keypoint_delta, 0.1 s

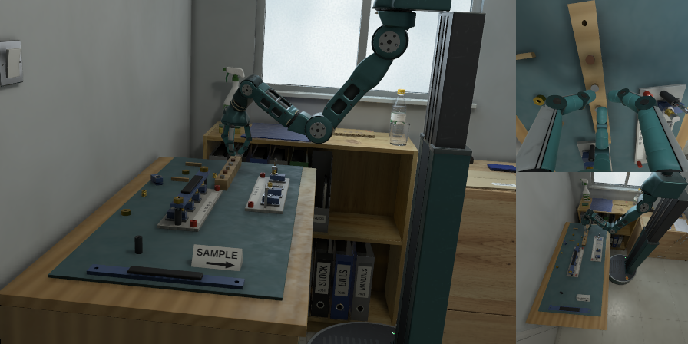R -60 462 1888, 1 100 0, 73 0 -69, 22, tips 0 -20 153, 17 10 153, -17 10 152. Base. Camera 1409, 1 27 96, 100 -5 0

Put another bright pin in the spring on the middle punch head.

R490508507498500500498500500i500500500m500500500 B500500500
